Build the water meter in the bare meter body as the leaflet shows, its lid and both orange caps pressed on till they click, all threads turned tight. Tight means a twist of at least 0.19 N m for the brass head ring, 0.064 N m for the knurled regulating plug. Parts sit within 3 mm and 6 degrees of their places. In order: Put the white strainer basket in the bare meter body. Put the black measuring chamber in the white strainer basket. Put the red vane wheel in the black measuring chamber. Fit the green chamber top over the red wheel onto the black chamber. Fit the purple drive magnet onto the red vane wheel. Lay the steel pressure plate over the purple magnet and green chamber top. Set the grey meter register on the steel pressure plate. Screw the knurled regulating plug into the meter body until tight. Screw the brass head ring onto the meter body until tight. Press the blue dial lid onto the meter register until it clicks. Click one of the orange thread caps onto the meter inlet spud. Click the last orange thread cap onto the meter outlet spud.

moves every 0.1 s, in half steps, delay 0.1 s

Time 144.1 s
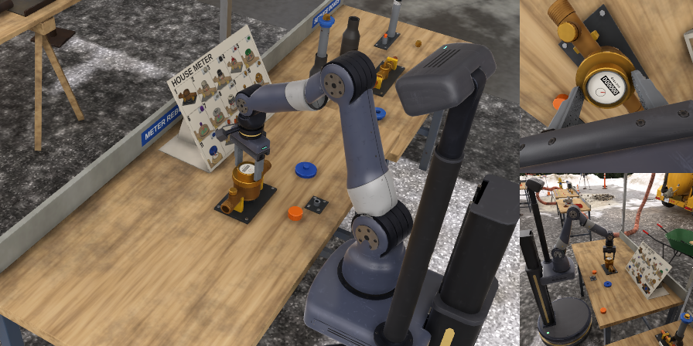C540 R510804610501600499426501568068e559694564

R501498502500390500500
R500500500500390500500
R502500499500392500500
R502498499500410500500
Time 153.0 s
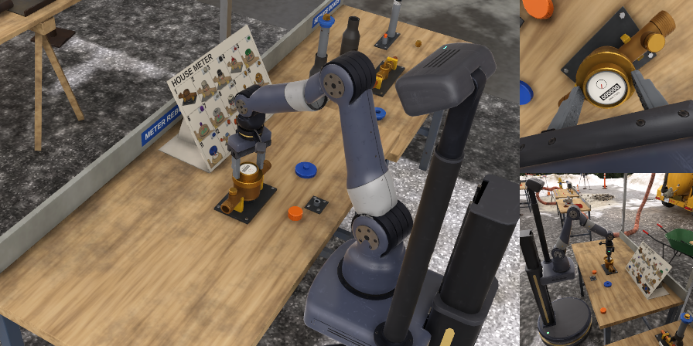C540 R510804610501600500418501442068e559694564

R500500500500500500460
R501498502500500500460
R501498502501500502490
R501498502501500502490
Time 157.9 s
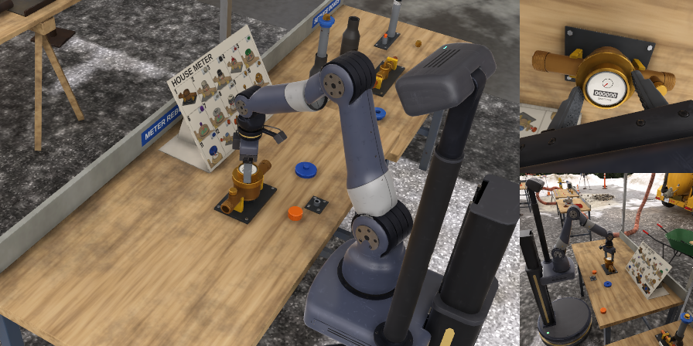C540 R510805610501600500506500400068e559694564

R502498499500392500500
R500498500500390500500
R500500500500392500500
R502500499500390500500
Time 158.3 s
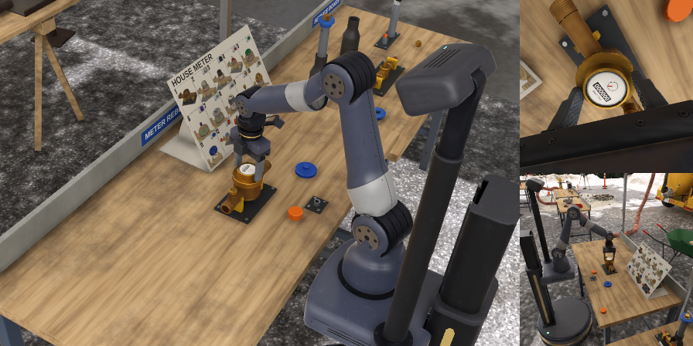C540 R510805610501600500577500436068e559694564

R503498500500390500500
R501498502500390500500
R500500500500390500500
R502500499500390500500
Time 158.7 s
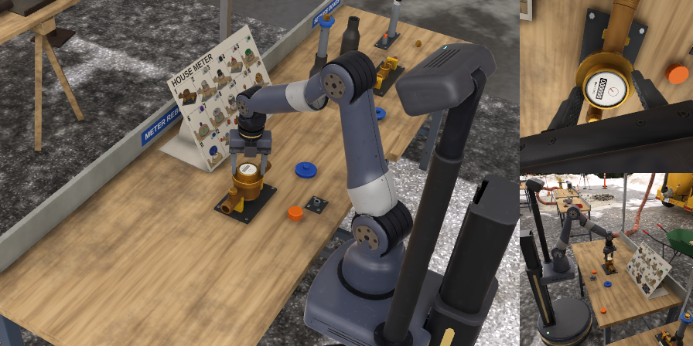C540 R510805611500600500599500514068e560694564

R502498499500390500500
R502498499500390500500
R502500499500390500500
R503500500500392500500
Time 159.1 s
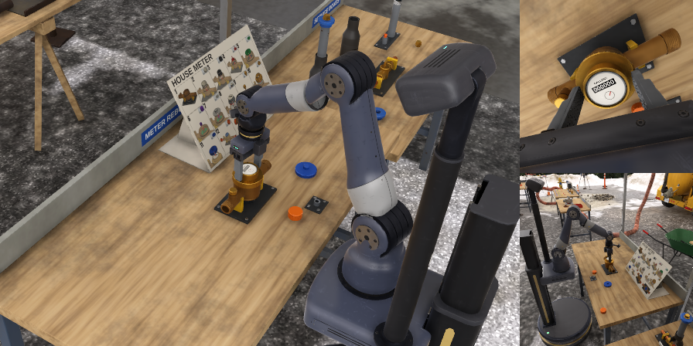C540 R510805610500600499556501583068e560694564

R501498502500390500500
R500498500502390499500
R502500499502390499500
R502500499500394500500
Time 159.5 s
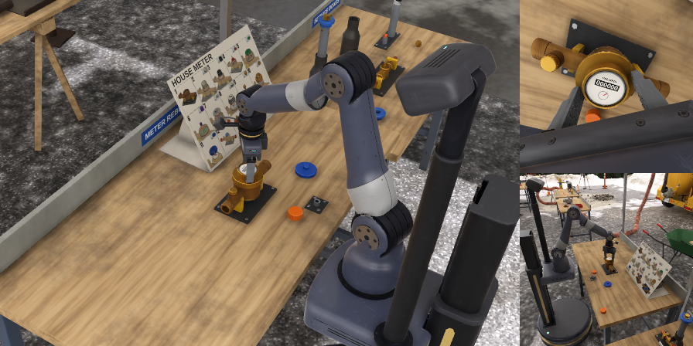C540 R510805611500600499477501597068e559695564

R502500499500408500500
R502500499500424500500
R502498499500458500500
R501498502500486500500
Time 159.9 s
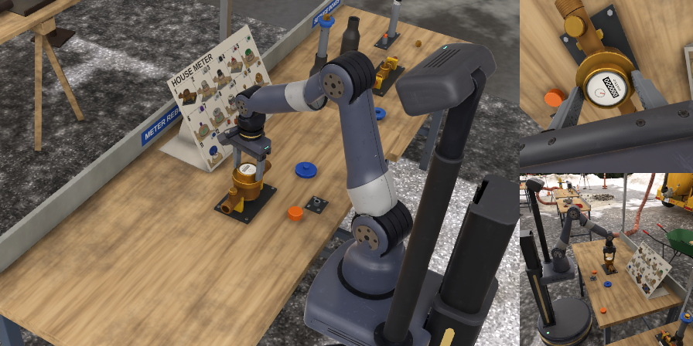C540 R510805610501600499420501560068e559695564

hold
hold
R502500499500502500460
R502500499500502500460
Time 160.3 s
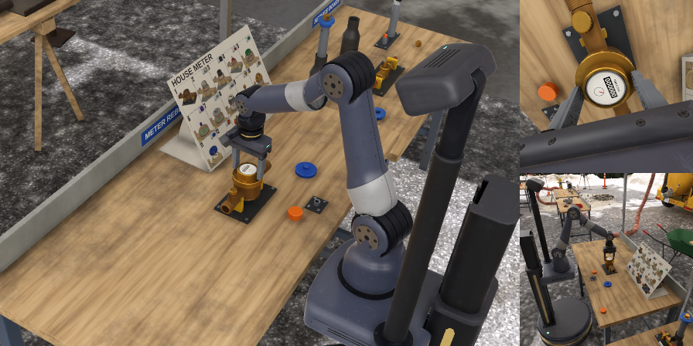C540 R510805611501600499416501555068e559695564

R502500499500500500460
R502498499500500500460
R502498499500504500490
R502498499500530500490
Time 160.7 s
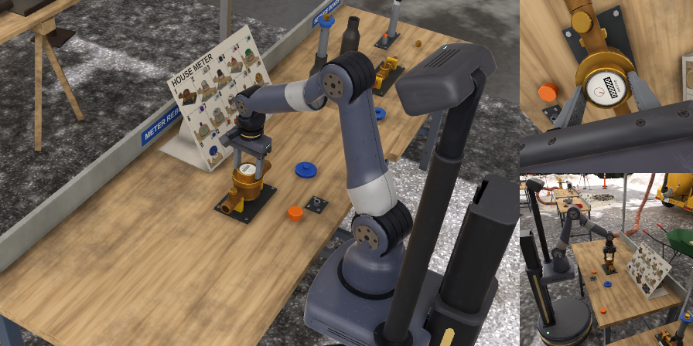C540 R510805610501600499417501555058e559695564

R502500499500560500490
R502500499500586500500
R502500499500602500500
R502500499500608500500
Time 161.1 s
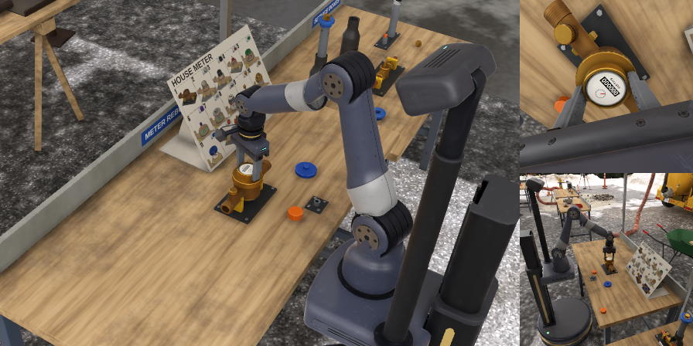C540 R510805610501600499445501584058e559695564

R502500499500610500500
R502500499500608500500
R500500500500610500500
R500500500500610500500
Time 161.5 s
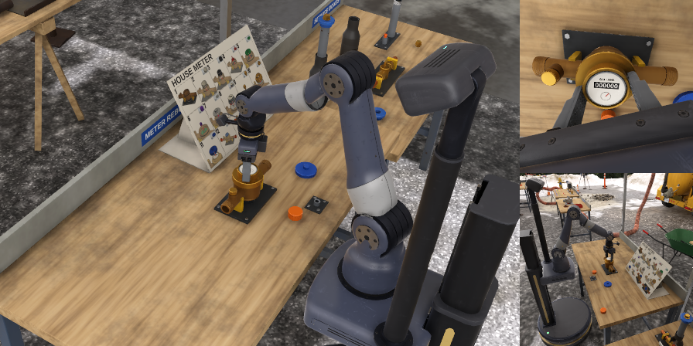C540 R510805610500600499524501597058e559695564

R500500500501608502500
R501500502501610502500
R501500502500608500500
R501500502500608500500
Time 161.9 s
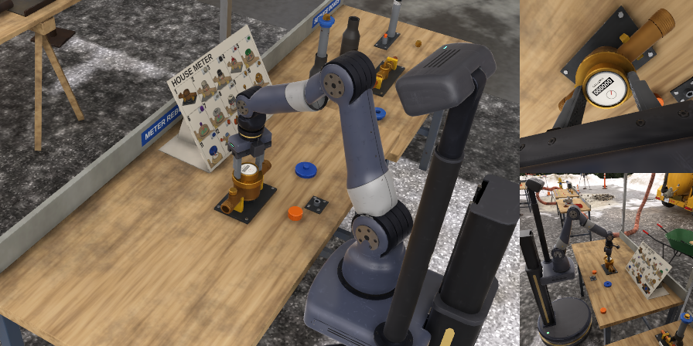C540 R510805610500600500588500547058e559694564

R501500502500608500500
R501500502500610500500
R503500500500608500500
R503500500500610500500
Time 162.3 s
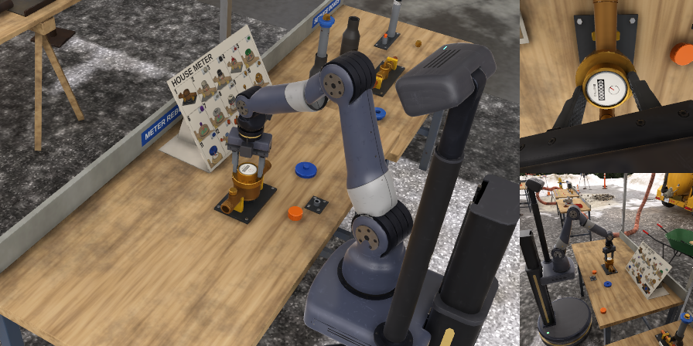C540 R510805610500600500594500467058e559695564

R503500500500608500500
R503500500500608500500
R503500500500606500500
R503500500500594500500
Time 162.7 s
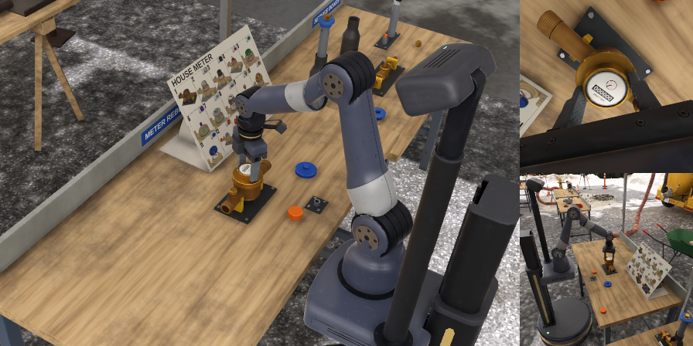C540 R510805610501600500539500408058e559695564

R503500500501580502500
R500498500501550502500
hold
R500498500500510500500
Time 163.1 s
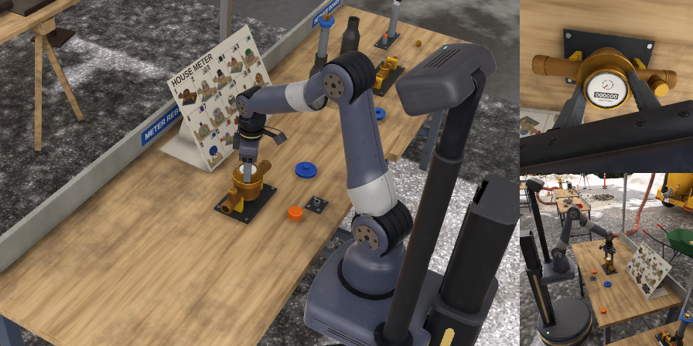C540 R511805610501600500489500401059e559695564

hold
hold
R500498500501506502510
hold
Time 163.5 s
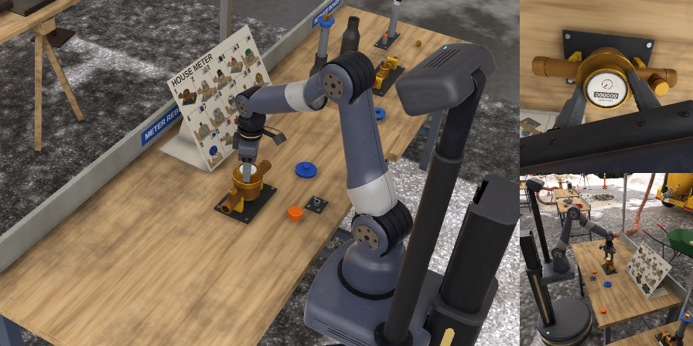C540 R511805610501600500488500401058e559695564

hold
hold
hold
hold
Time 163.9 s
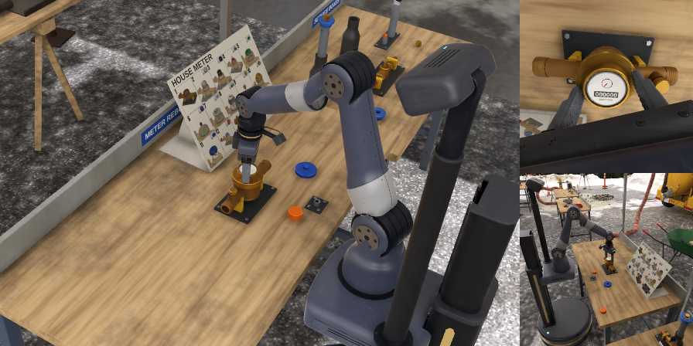C540 R510805610500600500485500401068e559694564

R503478500
R508458504500498500500
R523456515500486500500
R538468528500472500469
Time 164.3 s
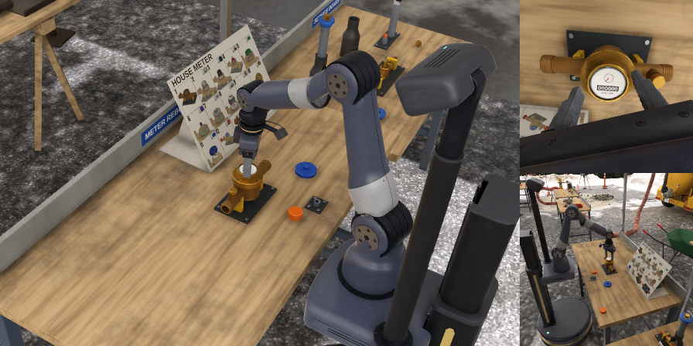C540 R512799611500600500487500401068e561693562

R545482536500466500500
R546494537502464499500
R548500536502464499500
R546506534500466500500
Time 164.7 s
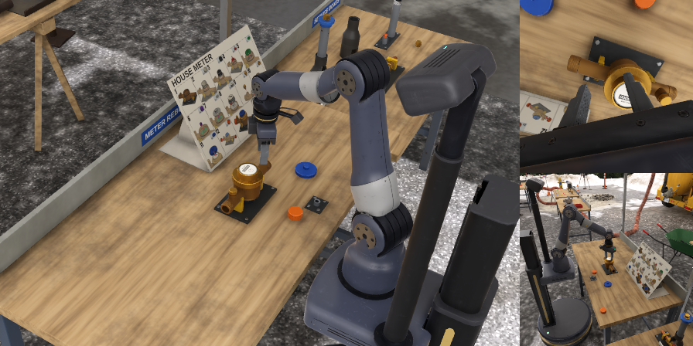C540 R521796619500600501513500401043e566692563

R546510534500466500500
R548514536500464500500
R546518537502464499500
R545522536502466499500
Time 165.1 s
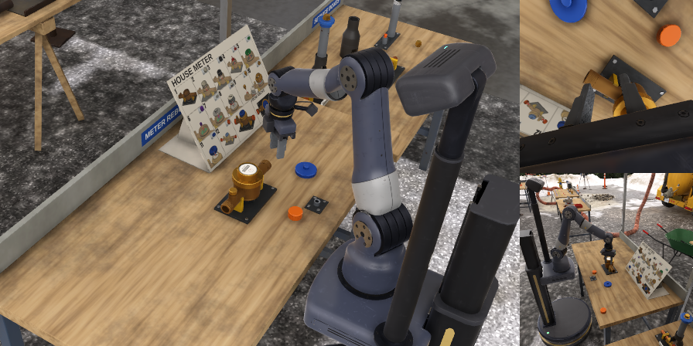C540 R531799627500600500539500408037e569693566

R546524534500464500500
R548524536500464500500
R546524537502466499500
R545522536502466499500
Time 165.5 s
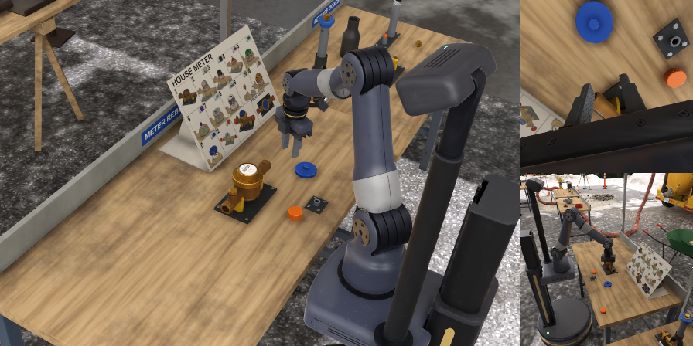C540 R541804635500600500562500422037e571694572

R546522534500464500500
R546524534500464500500
R545532533502466499500
R538538531502470499500
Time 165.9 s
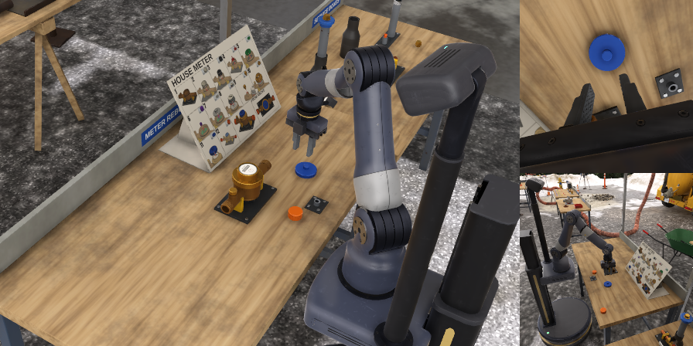C540 R551810643499600500581500441037e573697579

R524542519500482500500
R509540505500494500500
R502524499
hold
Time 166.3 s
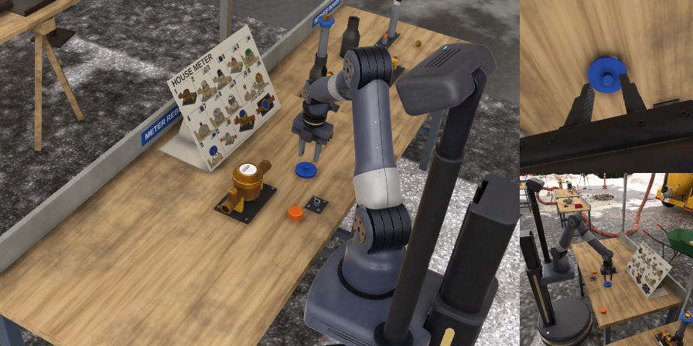C540 R555819646500600500587500451037e574701586

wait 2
R502500499
R500510497
R496526493500500497500
R495534491
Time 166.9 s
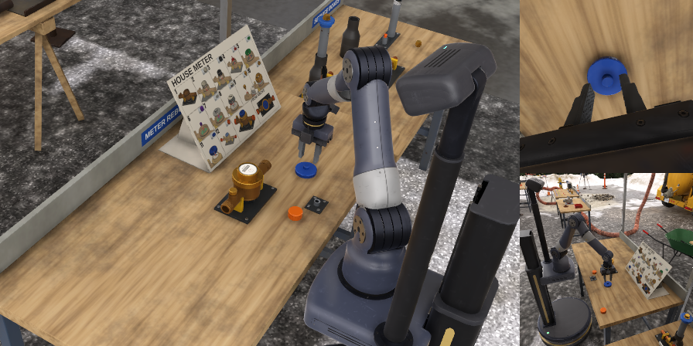C540 R555820646500600500587500450037e573702587

R498536494
R500526497
R502512499
hold
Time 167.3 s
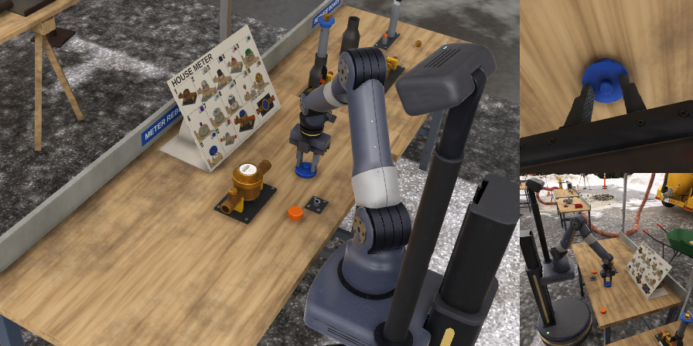C540 R555827645501600500587499450037e571705590

hold
R500500500500500500463
hold
hold
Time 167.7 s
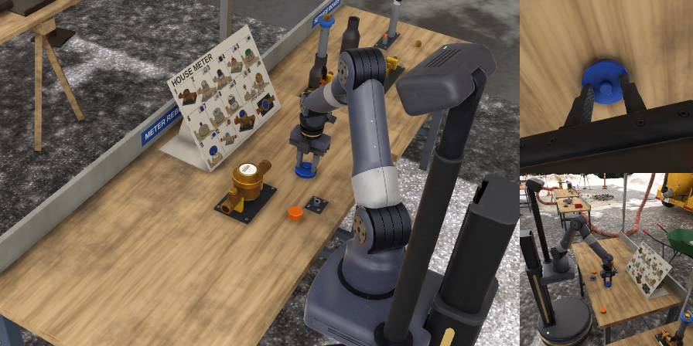C540 R555827645501600500587499450034e571705591

hold
hold
hold
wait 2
R502478499
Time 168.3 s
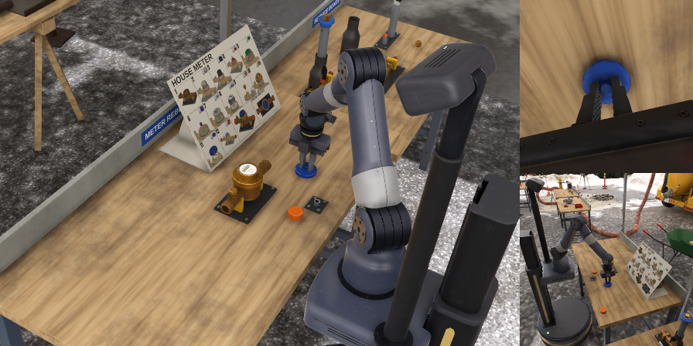C540 R555827645501600500587499450016e571705591

R500452497
R496426495500496500500
R490412490500490500500
R475422479500480500500
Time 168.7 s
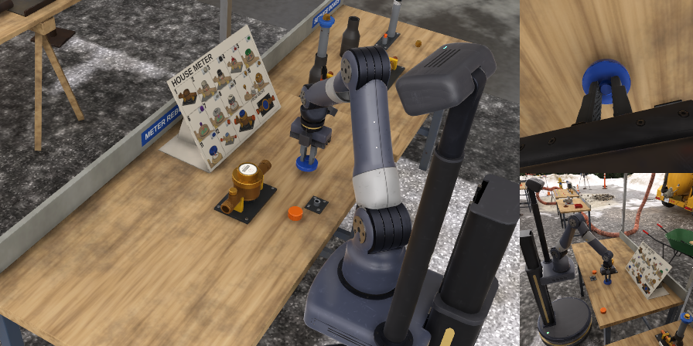C540 R554818645501600500587499452016e573701585

R463440471500470500500
R457458466500466500500
R458470465500466500500
R459476466498466501500
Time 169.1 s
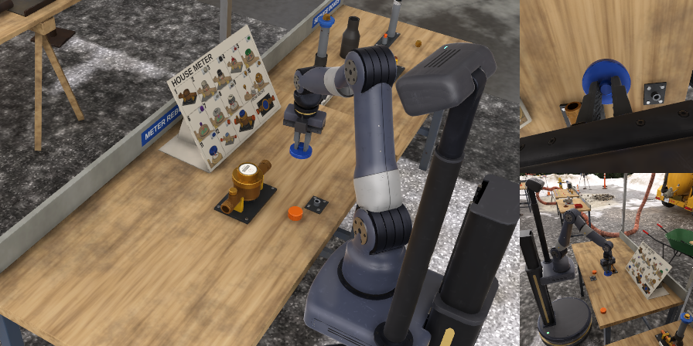C540 R547804639501600501595499470016e573695575

R458476467498464501500
R458476467500464500500
R458474465500464500500
R457474466500466500500
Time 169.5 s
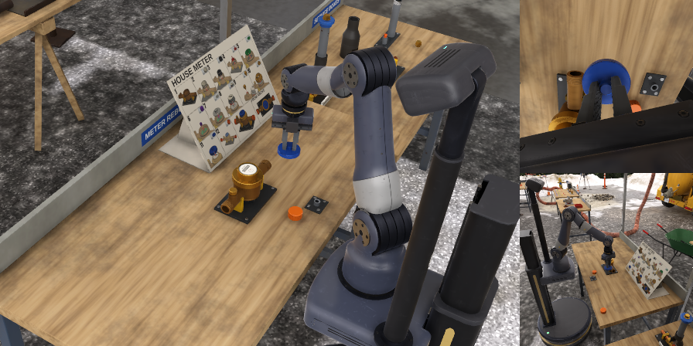C540 R538799632501600501600499497016e571693569

R458476467500466500500
R458478467500464500500
R459480466498466501500
R459484466498466501500
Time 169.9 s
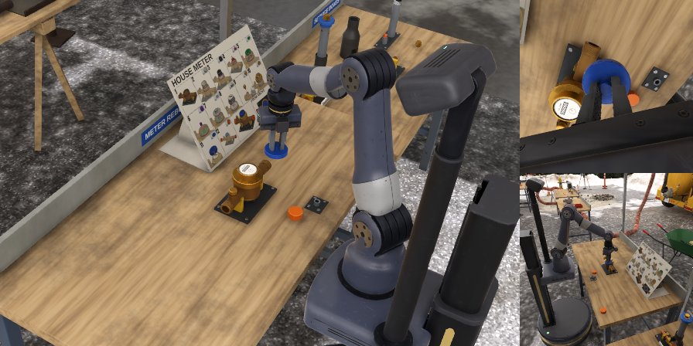C540 R528793625501600501597499524016e569691564

R458490467500464500500
R457494466500464500500
R459498466500466500500
R461502468498466501500
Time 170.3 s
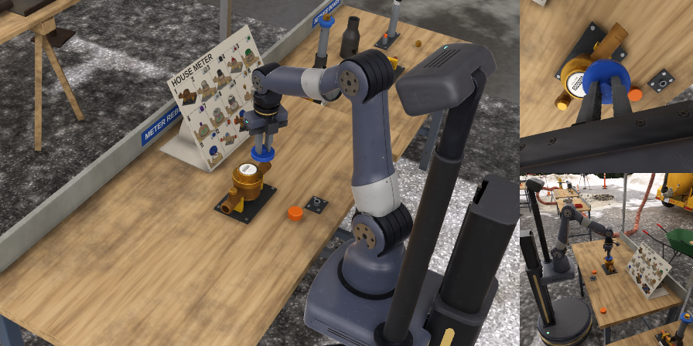C540 R519791617500600501587499549016e567691561

R463506471498468501500
R474518480500478500500
R487530490500490500500
R496522495
